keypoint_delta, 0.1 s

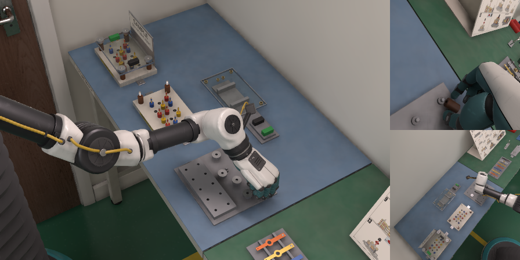R 156 1123 826, 0 100 0, 85 0 -53, 11, tips 15 28 124, 15 65 126, 7 44 74, -10 40 66, -21 39 59. Base. Camera 1145, 0 74 68, 100 1 0

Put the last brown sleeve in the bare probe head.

R499500500505501498497501502t500504500i501494500m500500499r500500500l500500500 B500500500
